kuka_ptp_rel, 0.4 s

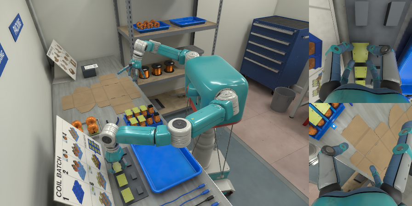R joints 89 60 -51 109 -94 95 -39, 502 -195 1007, 36 10 -93, 27 -96 0, 75, tips 0 -44 123, 96 0 108, 0 44 123, -96 0 108. L joints 84 50 -75 50 -87 87 -101, 620 366 829, 0 1 -100, -48 -88 0, 46, tips 0 28 123, 31 0 123, 0 -31 124, -30 0 123. Torso joints 324. Base. Camera 510 957 1604, -11 -81 -58, -99 15 -2

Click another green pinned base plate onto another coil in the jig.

R: PTP_REL {A1 -0.02, A2 0.04, A3 0.02, A4 0.05, A5 0.01, A6 -0.02, A7 0.00}
R: GRIP(75.8)
L: PTP_REL {A1 3.98, A2 1.98, A3 0.82, A4 2.52, A5 1.00, A6 4.59, A7 1.82}
L: GRIP(31.1)
